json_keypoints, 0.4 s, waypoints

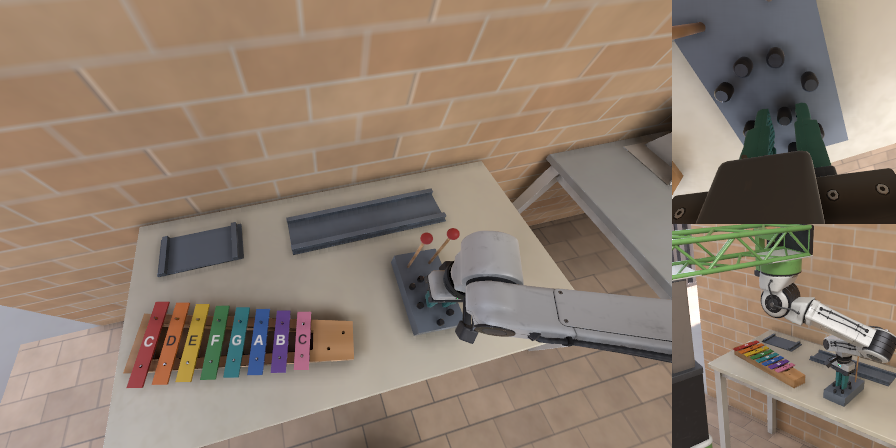R 664 -20 847, 0 0 -100, 6 -100 0, 23. Base. Camera 509 198 1423, 51 3 -86, 5 -100 0
{"arm": {"points": [664.0, -20.2, 966.9, 662.4, 1.2, 846.9, 664.9, -41.5, 846.9]}, "base": [0.0, 0.0, 0.000]}

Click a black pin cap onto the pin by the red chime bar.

{"arm": {"points": [663.2, -20.3, 959.0, 662.3, -10.2, 839.0, 663.5, -30.2, 838.9]}, "base": [0.0, -0.2, 0.000]}
